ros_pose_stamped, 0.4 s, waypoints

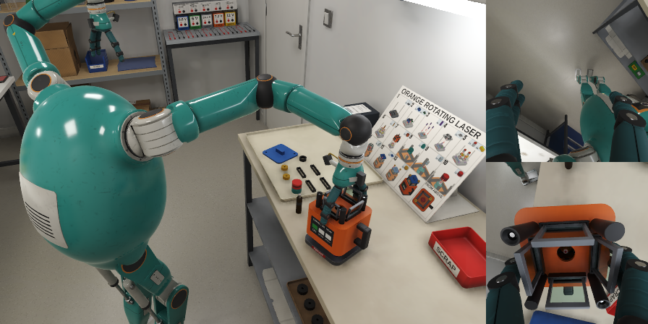R 245 -656 137, -1 0 -100, 95 -32 -1, 122, tips 0 -72 147, 12 68 147, -12 68 147. L 300 300 391, 0 0 -100, 0 -100 0, 126, tips 0 75 145, 12 -74 147, -12 -74 147. Base. Camera -486 -869 772, 67 49 -55, 57 -82 -3
right_pose: {position: {x: 0.2451, y: -0.6556, z: 0.1373}, orientation: {x: -0.813, y: -0.582, z: 0.006, w: 0.005}}
right_gripper: {position: 0.1224}
right_thumb: {thumb_x: 0.0000, thumb_y: -0.0716, thumb_z: 0.1466}
right_index: {index_x: 0.0115, index_y: 0.0680, index_z: 0.1468}
right_middle: {middle_x: -0.0115, middle_y: 0.0679, middle_z: 0.1469}
left_pose: {position: {x: 0.3000, y: 0.3000, z: 0.3907}, orientation: {x: 1.000, y: 0.000, z: -0.001, w: 0.000}}
left_gripper: {position: 0.1261}
left_thumb: {thumb_x: 0.0000, thumb_y: 0.0751, thumb_z: 0.1454}
left_index: {index_x: 0.0115, index_y: -0.0741, index_z: 0.1465}
left_middle: {middle_x: -0.0115, middle_y: -0.0741, middle_z: 0.1465}
base: {forward: 0.0000, left: 0.0000, turn_left: 0.000}

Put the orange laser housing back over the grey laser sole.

right_pose: {position: {x: 0.2450, y: -0.6556, z: 0.1225}, orientation: {x: -0.813, y: -0.582, z: 0.006, w: 0.004}}
right_gripper: {position: 0.1073}
right_thumb: {thumb_x: 0.0000, thumb_y: -0.0406, thumb_z: 0.1523}
right_index: {index_x: 0.0115, index_y: 0.0446, index_z: 0.1503}
right_middle: {middle_x: -0.0115, middle_y: 0.0445, middle_z: 0.1503}
left_pose: {position: {x: 0.2999, y: 0.3003, z: 0.3907}, orientation: {x: 1.000, y: 0.000, z: -0.001, w: 0.001}}
base: {forward: -0.0001, left: 0.0000, turn_left: 0.000}
